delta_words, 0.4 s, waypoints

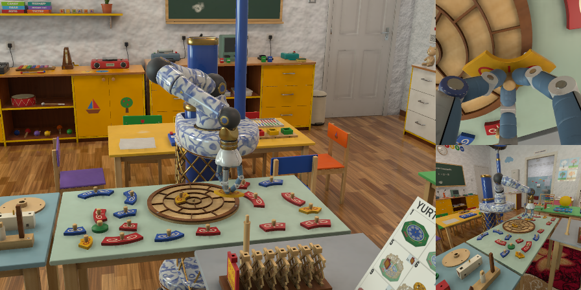R 44 655 1538, 0 100 0, 72 0 -70, 8, tips 0 -11 146, 12 7 146, -10 5 146. Base. Camera 1480, 0 31 95, 100 -1 0

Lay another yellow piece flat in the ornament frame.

R left 47 away 18 ccw 47 close 8t500512493i484491490m516491490 B500500500
